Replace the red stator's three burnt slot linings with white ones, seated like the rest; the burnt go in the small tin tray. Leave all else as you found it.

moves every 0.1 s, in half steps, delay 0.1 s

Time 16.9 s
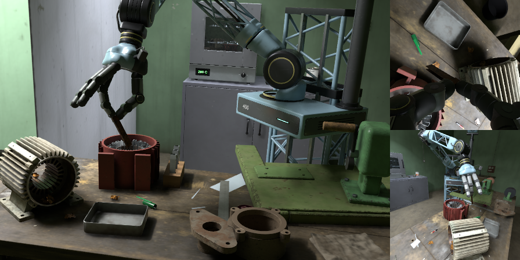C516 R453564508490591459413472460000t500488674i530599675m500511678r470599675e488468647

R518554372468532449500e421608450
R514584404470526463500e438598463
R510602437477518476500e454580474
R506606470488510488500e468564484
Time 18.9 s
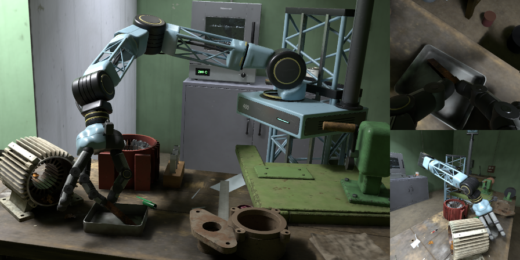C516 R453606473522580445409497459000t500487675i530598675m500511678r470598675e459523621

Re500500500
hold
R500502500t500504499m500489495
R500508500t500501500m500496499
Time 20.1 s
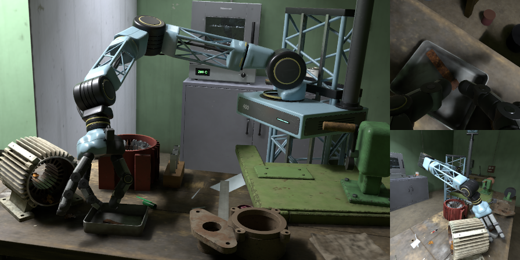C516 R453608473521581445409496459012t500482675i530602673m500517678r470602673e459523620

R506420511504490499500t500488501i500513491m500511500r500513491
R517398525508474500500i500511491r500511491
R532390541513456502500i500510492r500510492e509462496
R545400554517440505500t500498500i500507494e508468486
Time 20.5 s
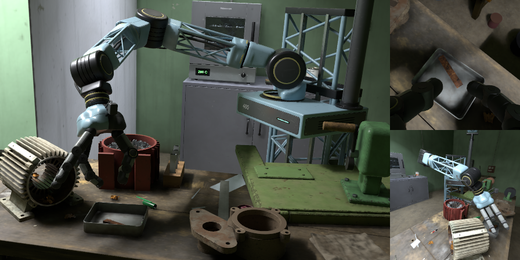C516 R456592477527583451415497448035t500470676i530618662m500528678r470618662e460517622

R553420563522430506500i500504496r500504496e507472474
R558450566522426510500i500501499e508472468
R560478566521426512500i500503497r500501499e508474468
R558494568519426515500i500503497r500505496e508474470
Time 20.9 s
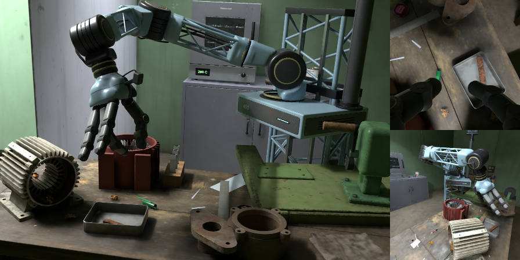C516 R465578489538589475443501418037t500468676i530621660m500529678r470622660e462511619

R560498568517424515500i500504496r500505496e510472478
R562498569516424517500i500504496e511470486
R562500569514424520500e511468494
R563500571510424520500e513464506
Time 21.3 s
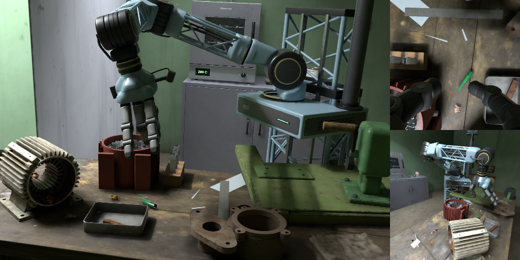C516 R479577505529595507498508400038t500468676i530621660m500529678r470624657e464505616

R563500571506424521500e513464516
R563498571502424522500e514466528
R563498571500426522500e513468536
R560500568498430521500e512476542
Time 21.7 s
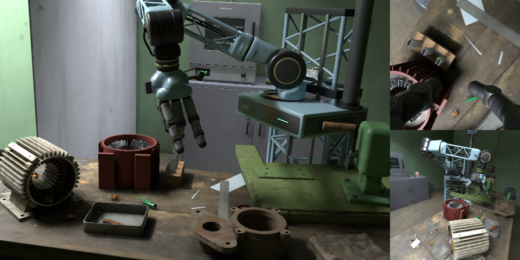C516 R489577519509598519543513410038t500468676i530621660m500529678r470624658e467498620

R553500561497438517500e511482547
R535500542498458509500
R519500523499478504500
R506500509
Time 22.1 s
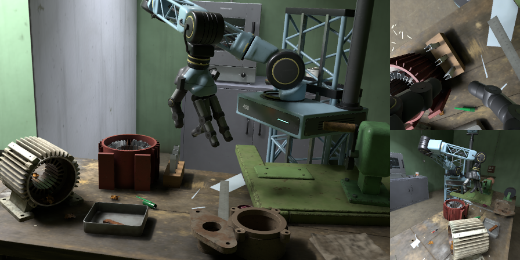C516 R499577532488598515575519437038t500468676i530621660m500529678r470624658e469493629

R503500504500498500500
hold
hold
R498500498502494498500
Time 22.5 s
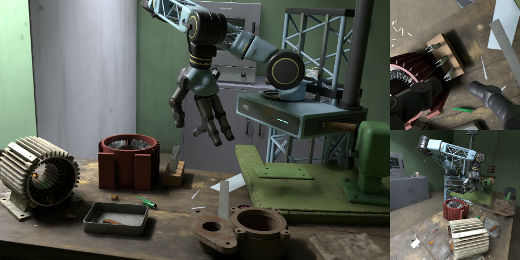C516 R500577532487598515577519439038t500468676i530621660m500529678r470624658e470493630

R492500500502486498500
R482500501503468495500e490524510
R474502501504450491500e484538513
R467516500506440491500e480548510
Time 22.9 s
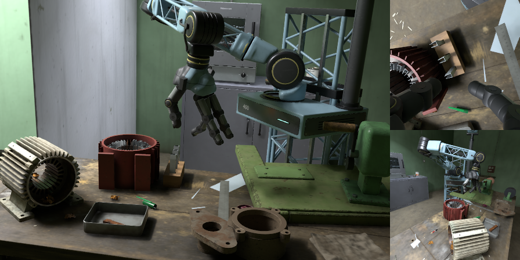C516 R497577532488598514586518453038t500468676i530621660m500529678r470624658e469495631

R465532501509440492500e480550504
R476556501507452495500e481550498
R486570501506470497500e482548493
R494558501502486500500e488534492
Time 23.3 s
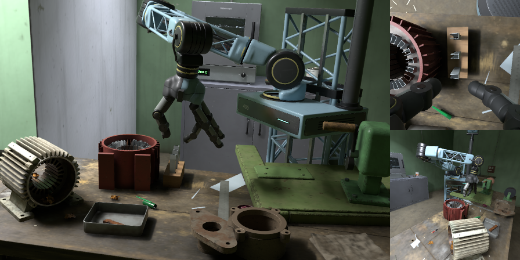C516 R491586532488598515598514489038t500468676i530621660m500529678r470623658e465506632

R498536500e495518495
R502514500e498506498
hold
hold
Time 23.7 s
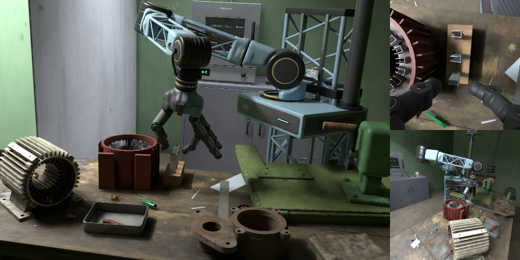C516 R491593532487598515599514493038t500468676i530621660m500529678r470623658e463511631

hold
R498510500498498492500t500502500i500503497m500499500
R498522502499496486500t500505500m500495500
R496530503t500509500m500492500
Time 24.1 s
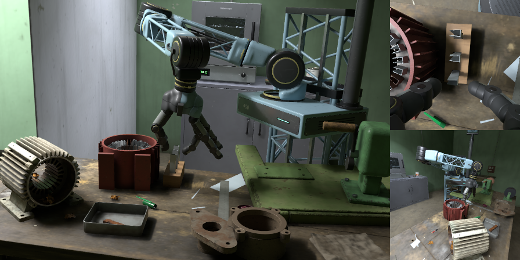C516 R491593532489598515599512493037t500468676i530621660m500529678r470623658e462512631

R496526501499498496500t500511500m500489500e494526503
R496518499t500511500m500489500
R494510501t500503499i500503497m500496499r500500499
Rt500501500i500504496m500499500r500501499
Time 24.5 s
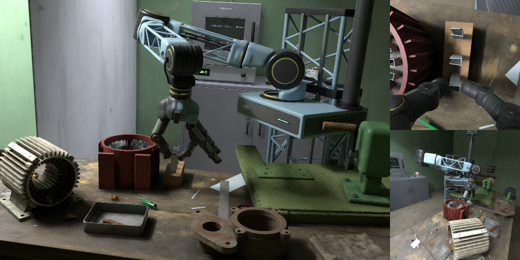C516 R490599532494599514600507495015t500480676i530620661m500518678r470623658e461517633

R500500500t500502499m500496499
R498492500t500506498i500502498m500491497r500500499
R500478500t500509497i500497502m500487495r500496503
R500448500500502500500t500509497i500494505r500492506e507474505
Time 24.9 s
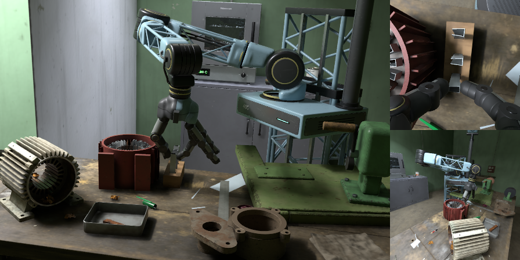C516 R490598533494599514600507495013t500480676i530619662m500517677r470620661e461517633

R496420499500504500500i500494505r500493505e512460508
R488398500500516500500i500496503r500496503e518446509
R480392500502532500500i500496502r500499501e522436508
R465398501502552500500i500497502e524436508
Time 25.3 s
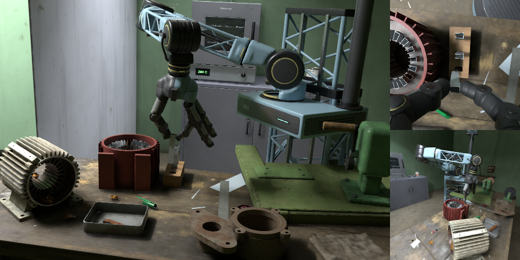C516 R488580533495599514599507487011t500482675i530611668m500516677r470607671e464509635

R453416501500568500500e523444512
R447448502500580500500i500495503e521456512
R446476504500582500500i500496502r500499500e516468511
R447494502502582500500e512476510
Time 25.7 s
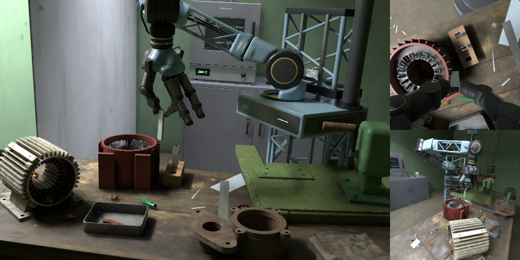C516 R479566533503599515581507441011t500482675i530607671m500516677r470609670e468497637

R448498504502580500500i500497502e510480510
R448502504500580502500i500495503r500495503e511482512
R448502504500580502500r500493504e513482516
R448500504500580502500i500498501e513480516
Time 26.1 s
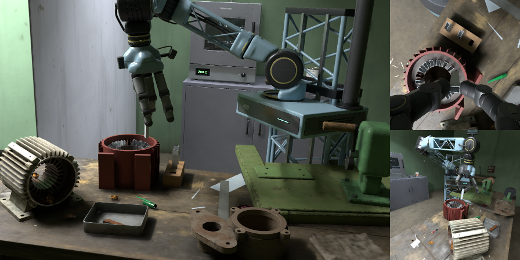C516 R468565533511599512535508406011t500482675i530602674m500516677r470605671e471493639

R448500504500580500500e513480514
R448500504498580500500i500499500r500497501e513480516
R448500504500580502500e515478515
R450500504500580502500e515478513
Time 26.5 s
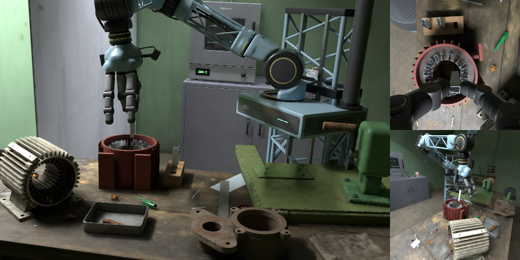C516 R458565533516599504477508403011t500482675i530600674m500516677r470599675e473489642

R452504503500578500500i500497501r500497501e514480511
R458520504500568500500r500496502e510488510
R468536504498552500500e503498507
R482540501498530502500i500497501r500498501e497506507
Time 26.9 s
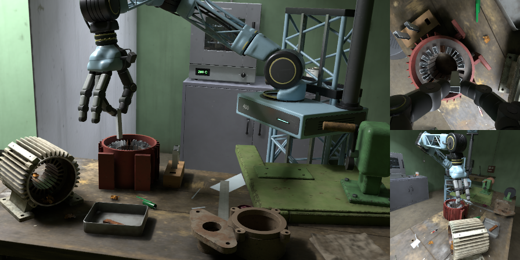C516 R449567534516599497435509425011t500482675i530597675m500516677r470597675e476485644

R492532502500514502500
R498516500
R500506500
hold
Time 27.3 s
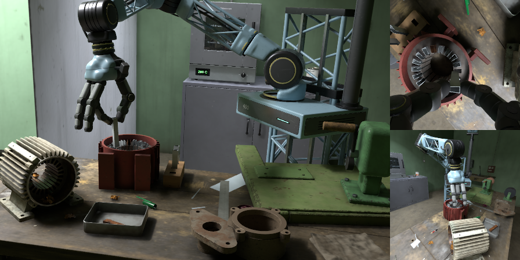C516 R446574534515599495424508435011t500482675i530594676m500516677r470594677e475486644

hold
R500506500495500505500
R500510500491500508500
R500512502493500507500
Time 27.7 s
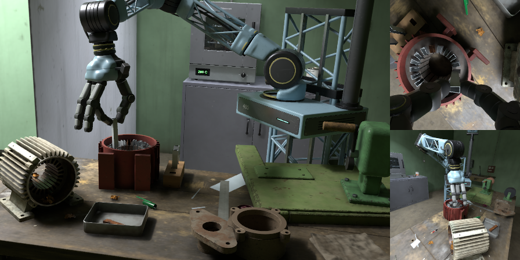C516 R446574533514599494424506435011t500482675i530594676m500516677r470594677e475486645

R500512500
R502514500
R502512500
R500510500
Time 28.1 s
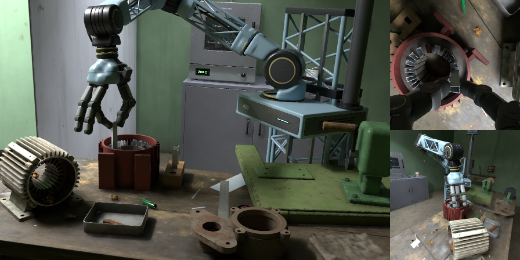C516 R446577534511599491424502435011t500482675i530594676m500516677r470594677e476486647

R500510500
R500508500
R500508500
hold
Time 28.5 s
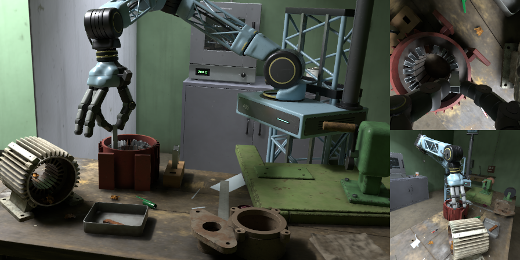C516 R446579534511599491424502435011t500482675i530594676m500516677r470594677e476487647

hold
hold
R500504500
R500512500498500502500e497510505
R502528502494500513500e506500519
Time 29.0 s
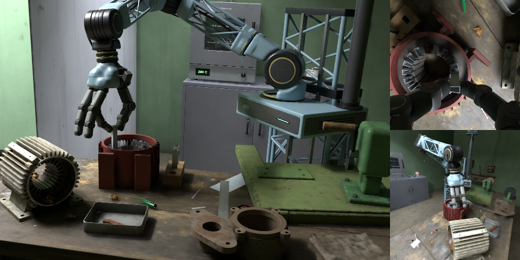C516 R446580534511599491424502435011t500482675i530594676m500516677r470594677e475487647

R505538503487500527500e521482533
R509538504481502540500e536458540
R511536504479502547500e543446534
R509522502484502534500e532458520
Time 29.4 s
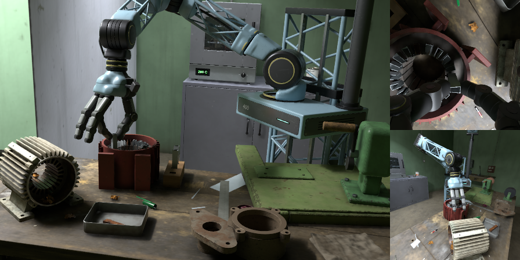C516 R446586534498599485425489435011t500482675i530594676m500516677r470594677e479484652

R506508501e516480509
R500502500496500503500e505496505
Re502498502
hold
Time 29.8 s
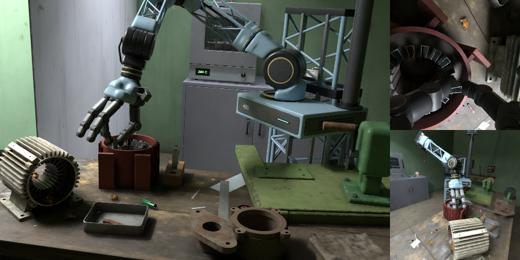C516 R447590534480595476428469438011t500483674i530594676m500517678r470595677e483479655

Rt500504499m500489496
R500506500494502513500t500502500m500496499
R502516502487504529500t500499500m500501500
R507518503487502527500e535444479
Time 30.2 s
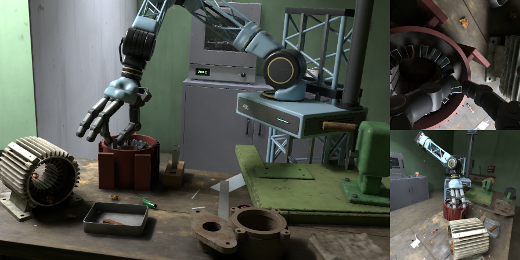C516 R447590534477594475429466439012t500483674i530594676m500518678r470595677e484477654

R506514501t500499500m500500499e526458477
R502508502t500498500m500499499e513478485
R501502504t500497500m500501499
R501492504t500494500i500509496m500504499r500509496
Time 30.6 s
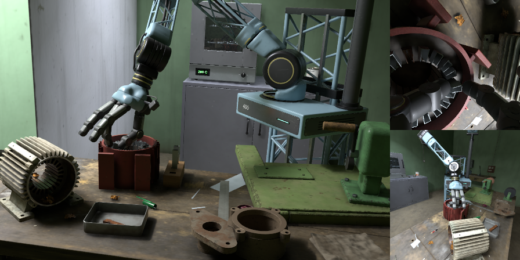C516 R448593534466589470433454442016t500481675i530594676m500520679r470595677e489469650

R500480502t500492501i500517491m500505499r500517491
R500470498500492500500t500495501i500517491m500503500r500523486
R497466494498480502500i500516490r500519487
R495474493498466502500i500515489r500512491e498520541
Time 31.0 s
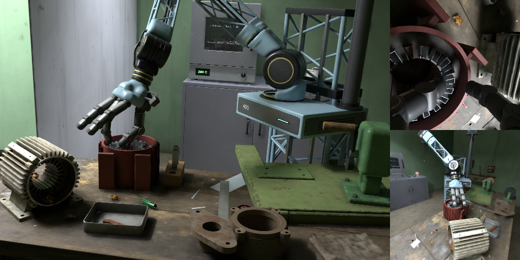C516 R448590534466589469434454440026t500475675i530608670m500524678r470609669e491467652

R495488493498456500500i500512491r500508493e482548556
R494498491496450501500i500508493e471568561
R497502493496448501500r500504497e467582563
R501502494496448501500i500503497e465592562
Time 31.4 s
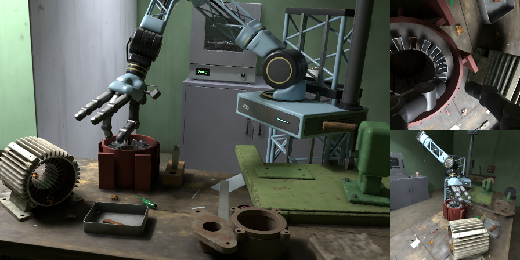C516 R447586533475588460454453425027t500474676i530623659m500524678r470622659e489474661

R503502495496448501500
R506500497496446501500e465608550
R511500496496444501500
R514502499498442500500
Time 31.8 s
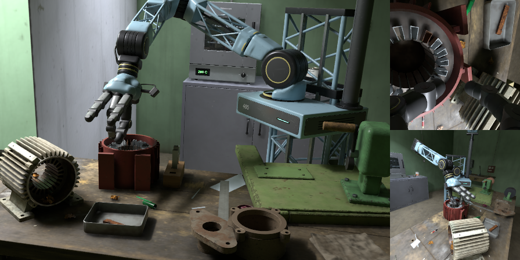C516 R448586531492587452486451414027t500474676i530622659m500524678r470625657e481494673

R519502502498440500500e469604516
R523502504496436499500e469606506
R528504507495432497500e468600492
R536502509497428496500e470582479
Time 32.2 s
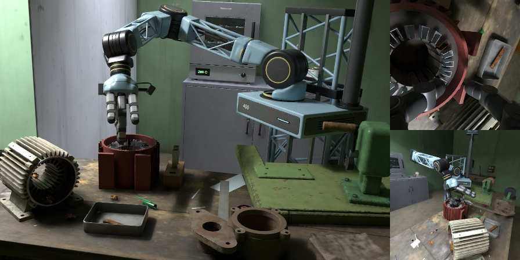C516 R452586532510586450519449416027t500474676i530622659m500524678r470625657e475516677

R543502510497428496500e472564471
R541506512498436498500e475550466
R530514508500454498500
R519522504502474498500
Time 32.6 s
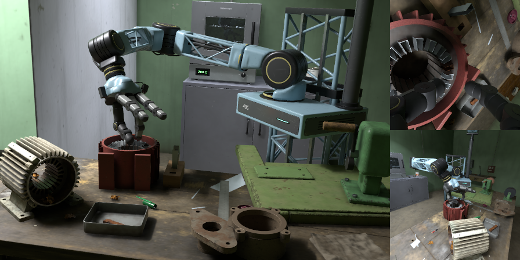C516 R461587535537584461559446440027t500474676i530622659m500524678r470625657e470530673

R509516502
R504506501502496500500
hold
hold
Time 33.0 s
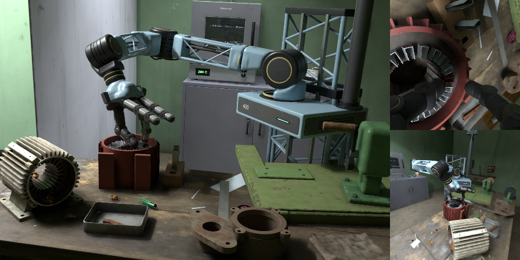C516 R463589536542584466565446447027t500474676i530622659m500524678r470625657e468533670

R500510500t500501500i500503498m500499500
R500518500t500504500m500495500
R500522498
R500518500t500504500m500495500
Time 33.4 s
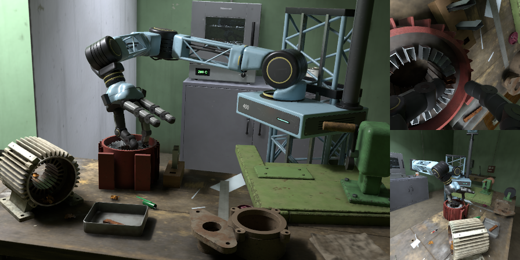C516 R463591536542584466565446447026t500474676i530623658m500524678r470625657e468534670

R500514500t500504500m500495500
R500510500t500504500m500495500
R500506500t500504500m500495500
R500504500t500504500m500495500
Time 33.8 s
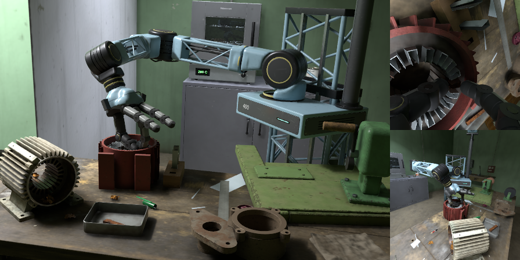C516 R463594536542584466565446447016t500479675i530624657m500518678r470625657e468535670

Rt500504500m500501500
Rt500504500m500501500
Rt500499500m500499499
Rt500502499i500498501m500493498r500498501
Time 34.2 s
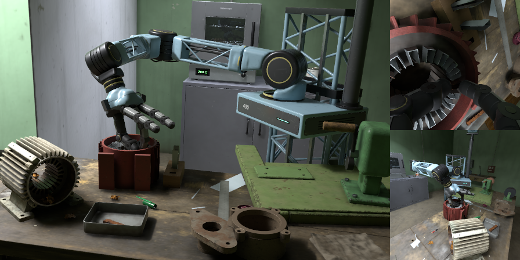C516 R463595536542584466565446447010t500483676i530625657m500516678r470625657e468535670

R502492500t500503498i500494505m500490497r500495504e500502500
R500480500i500494505r500493506e500498500
R500450500i500495504r500493505e502478500
R500420498t500504499i500494505m500494498r500492506e504458497
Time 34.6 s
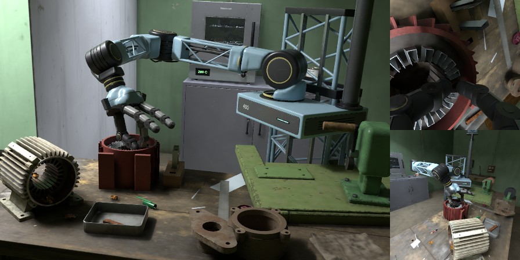C516 R463594536542584466565446447005t500484675i530621659m500512677r470621659e468535670

R500398498500500502500i500492505m500492497r500492506e507440495
R498392492503496507500t500505498i500492505r500492505e505432483
R502402479510482520500t500506498i500492505m500490496r500492505
R504422458515466536500t500507498i500493504m500489496r500492505
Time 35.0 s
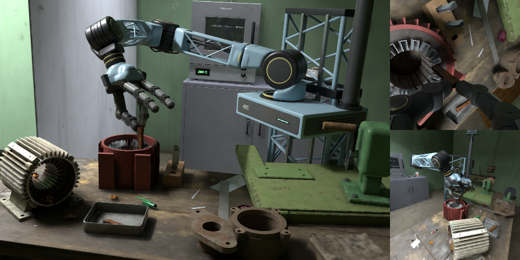C516 R463574536540585467567448447003t500484675i530612666m500511677r470611667e469524669

R507454442518452550500t500506498i500494504m500489495r500492505
R509478433517442556500i500494504m500488495r500492505e493418387
R509494431516434552500t500505498i500494503r500492504e493440389
R509500431515432546500i500493504e496454395
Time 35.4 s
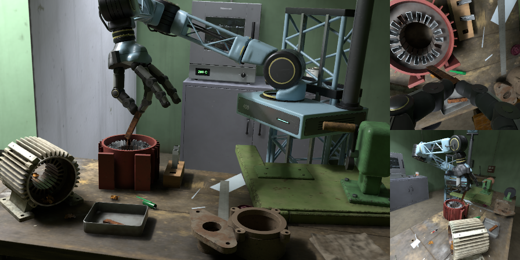C516 R464563525518597486592478469001t500486674i530605671m500511678r470602673e468505649

R507502431514432540500i500493504m500487494e497466401
R507500431515432534500r500497501e499476402
R507502431519434527500i500496502e501482398
R507504431525436522500e506482393
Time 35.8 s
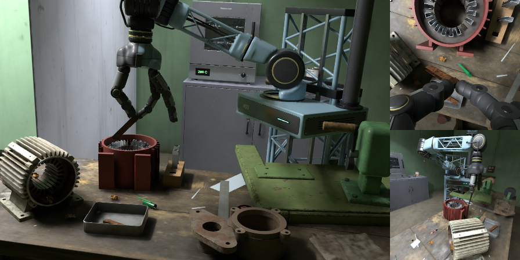C516 R465563512493600499598507516001t500486674i530597675m500511678r470596676e467497628

R507504431530438521500e511482380
R507512431536438519500e517488375
R508534435541442521500e520498370
R507554440545446522500e523508367
